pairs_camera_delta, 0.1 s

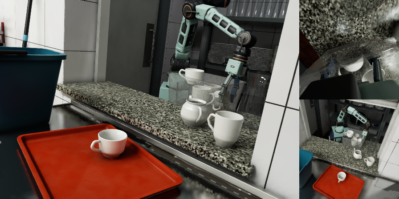R 359 -2 1170, -26 94 23, -68 -1 -74, 94. Camera 334, 11 -96 -26

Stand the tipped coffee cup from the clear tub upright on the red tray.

position x=+4 y=-33 z=-13 rotation rx=+0.0 ry=+0.0 rz=+0.1 grip=-18
